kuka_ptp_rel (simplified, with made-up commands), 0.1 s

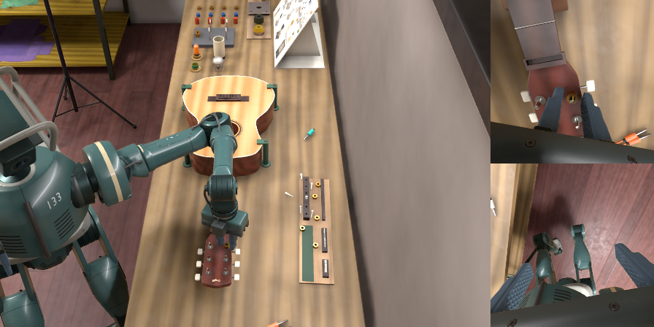R joints 155 34 -111 99 -36 101 -119, 324 -140 1132, 0 0 -100, 0 -100 0, 110. L joints 38 94 -23 118 -80 103 154, 325 422 906, 0 1 -100, 80 60 0, 25. Torso joints 250. Base. Camera 1218 15 2132, -64 34 -69, 48 88 -2

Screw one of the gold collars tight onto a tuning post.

; hold
